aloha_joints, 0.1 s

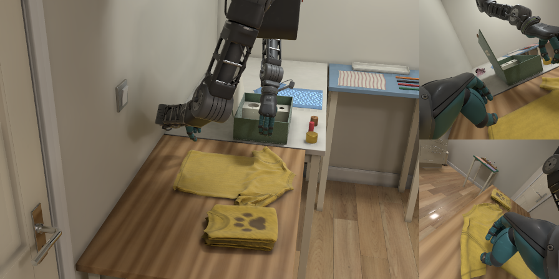R joints -5 65 -92 118 -28 -17 25, -17 -165 113, 1 0 -100, 3 100 1, 30, tips 15 24 124, 21 69 125, 4 69 125, -12 70 122. L joints 15 15 -63 73 89 -48 -76, 256 -101 103, -28 -32 -91, 4 94 -34, 31, tips 15 -24 124, 21 -69 125, 4 -70 125, -12 -70 122. Torso joints 633. Base. Camera -72 1683 965, 14 -89 -44, -99 -16 2
[0.259, 0.257, -1.103, 1.266, 1.553, -0.836, -1.324, 0.32, 0.015, -0.024, 0.124, 0.021, -0.069, 0.125, 0.004, -0.070, 0.125, -0.012, -0.070, 0.122, -0.082, 1.141, -1.614, 2.054, -0.497, -0.292, 0.439, 0.31, 0.015, 0.024, 0.124, 0.021, 0.069, 0.125, 0.004, 0.069, 0.125, -0.012, 0.070, 0.122, 0.633, 0.000, 0.000, 0.000]

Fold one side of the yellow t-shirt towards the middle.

[0.268, 0.246, -1.128, 1.260, 1.497, -0.802, -1.283, 0.32, 0.015, -0.024, 0.124, 0.021, -0.069, 0.125, 0.004, -0.070, 0.125, -0.012, -0.070, 0.121, -0.104, 1.129, -1.584, 2.017, -0.526, -0.254, 0.463, 0.31, 0.015, 0.024, 0.124, 0.021, 0.069, 0.125, 0.004, 0.070, 0.126, -0.013, 0.069, 0.122, 0.633, 0.000, 0.000, 0.000]
